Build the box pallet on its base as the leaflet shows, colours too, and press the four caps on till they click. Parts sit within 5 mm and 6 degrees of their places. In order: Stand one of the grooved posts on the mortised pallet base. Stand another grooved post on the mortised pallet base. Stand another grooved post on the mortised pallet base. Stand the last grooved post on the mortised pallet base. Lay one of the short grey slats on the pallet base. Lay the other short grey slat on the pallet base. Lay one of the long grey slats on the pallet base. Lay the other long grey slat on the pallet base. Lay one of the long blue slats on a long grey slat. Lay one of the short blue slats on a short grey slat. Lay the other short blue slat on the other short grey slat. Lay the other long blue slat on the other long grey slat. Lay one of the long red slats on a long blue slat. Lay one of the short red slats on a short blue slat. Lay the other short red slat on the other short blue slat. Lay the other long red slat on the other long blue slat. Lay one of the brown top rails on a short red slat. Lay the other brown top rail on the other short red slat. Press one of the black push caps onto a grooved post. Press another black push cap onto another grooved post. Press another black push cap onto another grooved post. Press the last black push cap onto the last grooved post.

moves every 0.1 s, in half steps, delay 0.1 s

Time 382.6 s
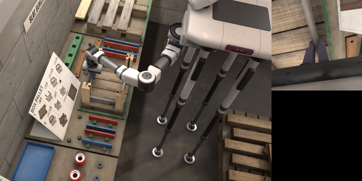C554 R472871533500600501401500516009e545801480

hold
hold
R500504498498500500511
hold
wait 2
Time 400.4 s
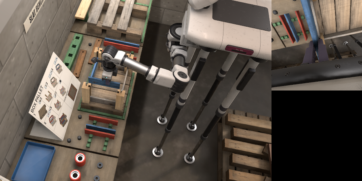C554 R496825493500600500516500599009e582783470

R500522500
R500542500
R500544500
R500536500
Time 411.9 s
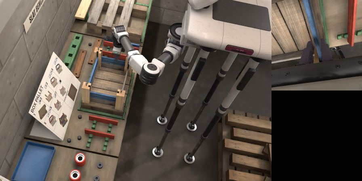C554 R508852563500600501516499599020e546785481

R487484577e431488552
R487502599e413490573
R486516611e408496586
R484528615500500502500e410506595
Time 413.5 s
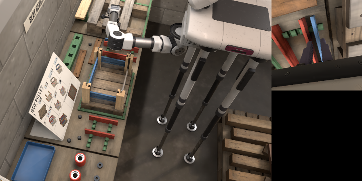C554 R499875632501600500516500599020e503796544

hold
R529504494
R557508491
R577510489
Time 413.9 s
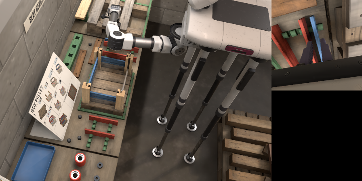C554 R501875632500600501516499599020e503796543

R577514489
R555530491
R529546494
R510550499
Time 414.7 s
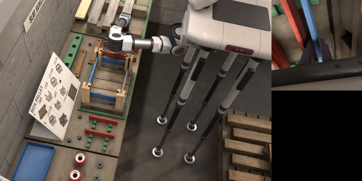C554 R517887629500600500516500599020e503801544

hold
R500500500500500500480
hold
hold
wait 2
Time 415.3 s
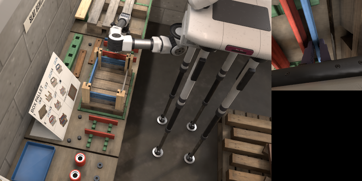C554 R517887629500600500516500599010e503801544

hold
R500486500
R500460500
R498428500
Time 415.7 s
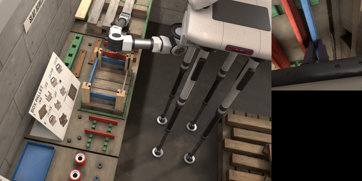C554 R517885629500600500516500599009e503800544

R500402496
R501388484500506500500e513450467
R501388462500518500500e521450448
R504398436498528498500e528452426
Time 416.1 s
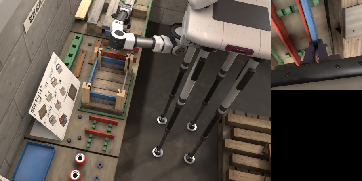C554 R517864627500600501519499598009e505791540

R505410414498536498500e538462407
R504420402498542500500
R505426396500544500500
R507426396498544498500
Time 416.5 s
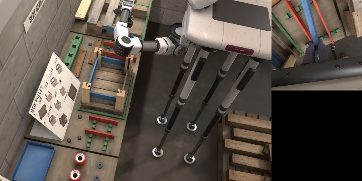C554 R518846609499600501545500589009e512782521

R507426398498544498500e563504403
R505428396498544498500
R505432392500546498500
R506442386500548500500e592506410
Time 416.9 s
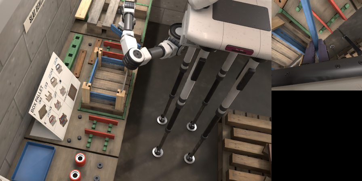C554 R519831587500600501571500571009e526782500

R506454382498550500500e610490411
R507468378498552500500e623488420
R507482374498554500500e631498427
R505496372498554498500e640494438
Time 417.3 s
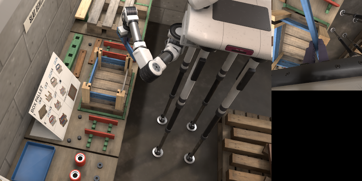C554 R520822563500600501591500541009e547782481

R505508372498554498500e639498452
R507516378500552500500e633504465
R506518386500550500500e618508476
R506516404498542500500e591508488
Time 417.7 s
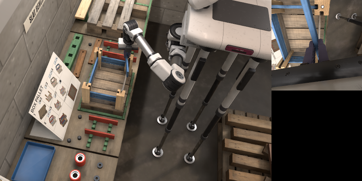C554 R521824537500600501600500503009e576783470

R504512428498530500500e563504495
R502506458500518500500e538498499
R500502482e516494501
hold
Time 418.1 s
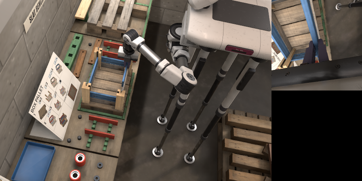C554 R521826524500600501599500484009e591784469

hold
hold
R500522500
R500542500
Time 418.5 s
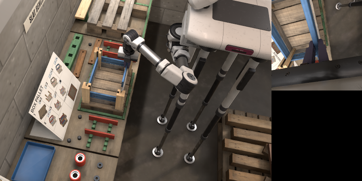C554 R521826524500600500599500484009e591783469

R500544500
R500536500
R500532500
R500536500
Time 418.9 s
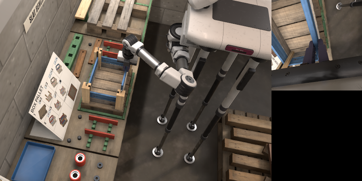C554 R521835524500600501599500484009e591787468

R500556500
R500576500
R500586500
R500582500
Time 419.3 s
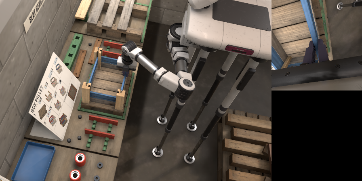C554 R521848524500600501599500484009e591793467

R502564500
R502542500
R500520500
hold
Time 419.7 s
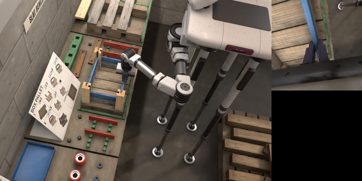C554 R521860524500600501599500484009e591800466

R500502500498500500500
hold
hold
R500504500498500500511
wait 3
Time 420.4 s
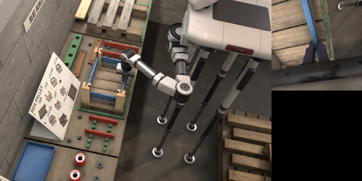C554 R521860524500600501599500484009e591800466

R500496500
R500472500
R498448500
R495428508500504500500
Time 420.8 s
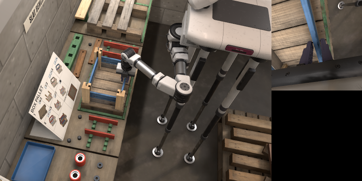C554 R521859524500600500599500484020e591799466

R490422521502510500500
R478438548502522500500
R465462577500534500500
R459488601500544500500
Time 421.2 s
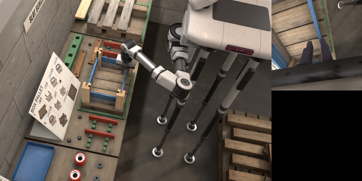C554 R519844529500600500597501476020e585791467

R464506613500552500500
R478520619500554500500
R490528620500556500500
R504536617500556500500
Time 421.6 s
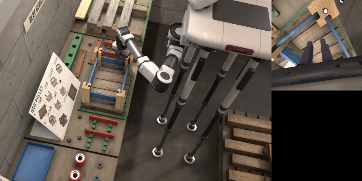C554 R512844551500600500583500444020e559789474

R518544614502554500500
R531548611502552500500
R537550608502552500500
R539552606500552500500
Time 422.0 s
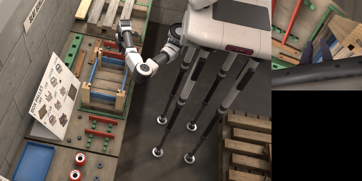C554 R516853575500600500555500416020e535792487

R539554606500552500500
R539554604502550500500
R539552604502550500500
R538548598502548500500
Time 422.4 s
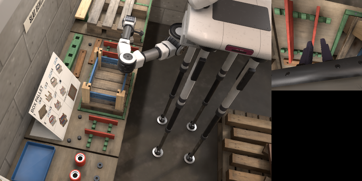C554 R524864597500600500520500402020e516797508

R534544589500544500500
R526534569500532500500
R518522546502522500500
R508510521
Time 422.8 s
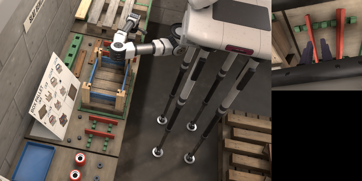C554 R531873616500600499489499401020e506802530

R501502506502504500500
R500500500
R500500500500500500500
hold
hold
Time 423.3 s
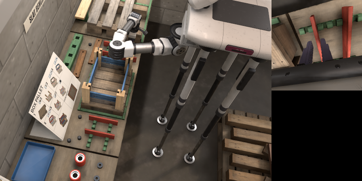C554 R533875619500600500484500401020e505803533

R472504504e498508498
R443506509e502512496
R425510512
R423514511
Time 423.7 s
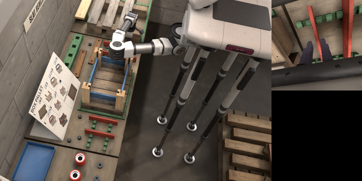C554 R525876620500600500484500401020e505804532

R445528509
R473546506
R492550501
R498542500
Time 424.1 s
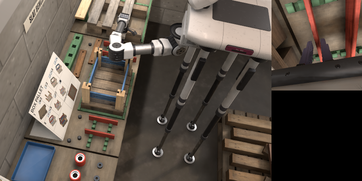C554 R515883622501600500484500401020e505807533

R500524500
hold
hold
hold
R500500500500500500480
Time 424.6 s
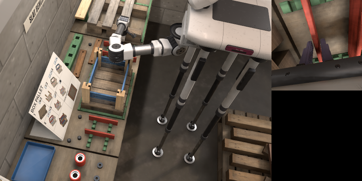C554 R515887622500600501484501401020e505810533

hold
hold
hold
hold
hold
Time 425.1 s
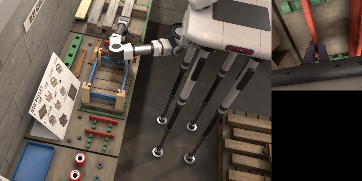C554 R515887622500600501484501401009e505810533

R500486500
R500460500
R500428498
R500400496500498500500
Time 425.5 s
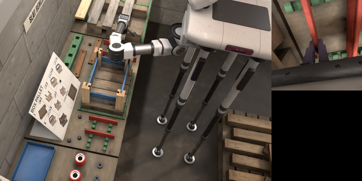C554 R515881622500600501484501401009e505808533

R502388480500488500500
R504390454500472500500e522446450
R505406424500456500500e537454421
R507422400500444498500e553458400
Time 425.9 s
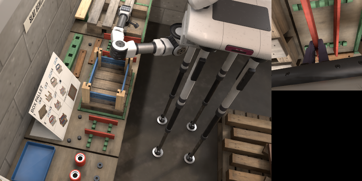C554 R516859615499600501497501400009e507796527

R508434388500436498500e566466391
R508438386498434498500e576468390
R508440386498434500500
R508440386498434500500
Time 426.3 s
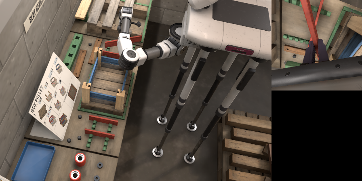C554 R517845592500600501541501409009e520789504

R510440384500434500500
R510438384500434498500
R508440384500434498500
R508444384500436498500
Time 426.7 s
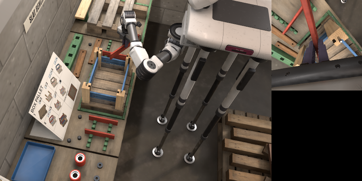C554 R519832568500600501578501437009e543783484

R509456378498442500500
R509468374498448500500
R509484376500458500500e631498469
R508500382500470498500e624492481
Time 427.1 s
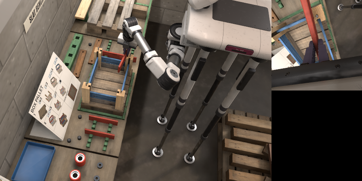C554 R520824544499600500596501473009e569782472

R507510400498482498500e593504488
R504514428498492500500e559518491
R502512456
hold
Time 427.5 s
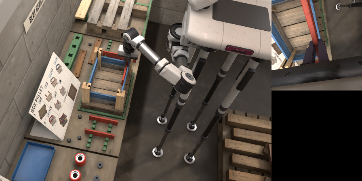C554 R521826525500600500599500483009e589783469

hold
R500500500
hold
hold
R500520500
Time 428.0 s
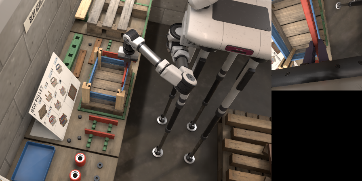C554 R521826524500600500599500483009e591784469

R498540500
R500544500
R500536500
R500530498
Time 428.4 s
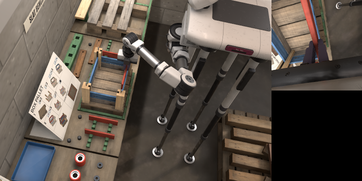C554 R521832524500600500599500483009e591787468

R500532500
R500544500
R500556500
R500550500
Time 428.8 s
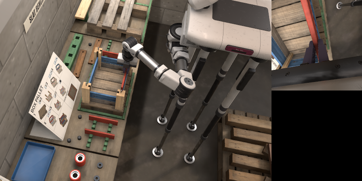C554 R521840524500600500599500483009e591791467

R500538500
R500520500
hold
hold
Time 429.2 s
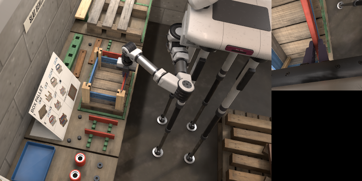C554 R521848524500600500599500484009e591795467

R500504500500500500511
hold
hold
hold
R500494500
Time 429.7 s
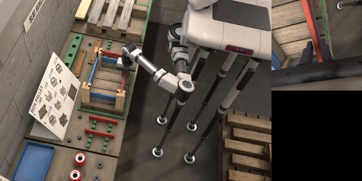C554 R521848524500600500599500484020e591795467

R502472500
R500450498500498500500
R491442485500490500500
R481450466500480500500
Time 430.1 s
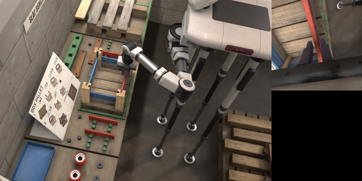C554 R521843524500600500599500484020e591793467

R467464435500462500500
R456476410500446500500
R447484393500438500500
R444488387500434500500
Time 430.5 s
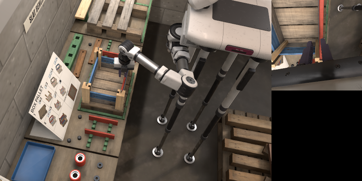C554 R515835512500600500600500509020e593788468

R442500385500432500500
R442516385498432500500
R443538389498434500500
R447556395498438502500
